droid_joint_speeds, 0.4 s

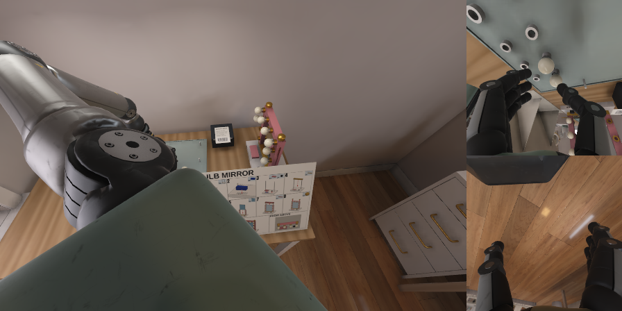R joints 10 25 -115 38 -2 -17 111, 92 -351 411, 0 -12 -99, 100 4 -1, 126, tips 0 -79 143, 23 77 145, 0 78 144, -23 78 145. L joints 55 106 -111 90 -32 37 -79, 190 592 850, 16 -44 -88, 92 39 -3, 42, tips 0 31 145, 23 -29 146, 0 -29 146, -23 -29 146. Torso joints 808. Base. Head 49 53. Camera 100 58 1527, 40 45 -80, 75 -66 0

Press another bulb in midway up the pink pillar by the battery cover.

[0.00, 0.00, 0.00, 0.00, 0.00, 0.00, 0.00, 0.00, 0.000, 0.000, 0.000, 0.000, 0.000, 0.000, 0.000, 0.000, 0.000, 0.000, 0.000, 0.000, 0.00, -0.13, -0.15, -0.09, 0.18, -0.03, 0.05, 0.67, 0.000, 0.000, 0.000, 0.000, 0.000, 0.000, 0.000, 0.000, 0.000, 0.000, 0.000, 0.000, 0.000, 0.000, 0.000, 0.000, 0.00, 0.00]
